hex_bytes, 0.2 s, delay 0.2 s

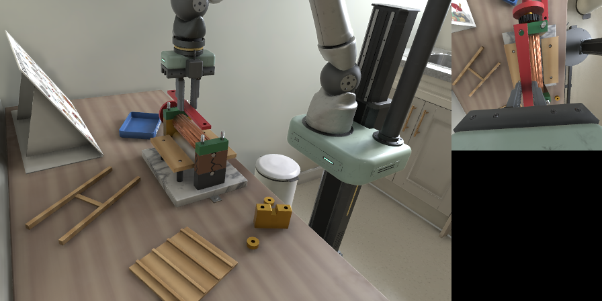R -67 300 718, 0 100 0, 89 0 46, 21. Base. Camera 506, 4 50 86, 100 -8 0

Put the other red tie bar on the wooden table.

5BB87C80C801803A19FF0800800800
